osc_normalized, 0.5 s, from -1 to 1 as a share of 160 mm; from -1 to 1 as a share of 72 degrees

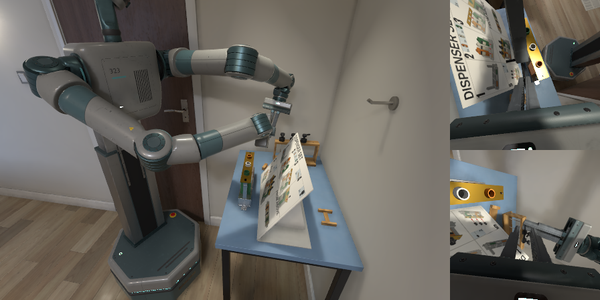R 544 364 1033, -30 81 -50, -18 47 86, 26. L 523 421 1005, -2 -42 -91, -95 -28 14, 5. Base. Camera 944 -422 1431, -56 68 -48, 78 63 -1

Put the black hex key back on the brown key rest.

[0.088, -0.272, 0.060, -0.049, -0.019, -0.001, 0.59, 0.020, 0.149, -0.304, 0.120, -0.138, -0.312, 1.00, 0.000, 0.000, 0.000]
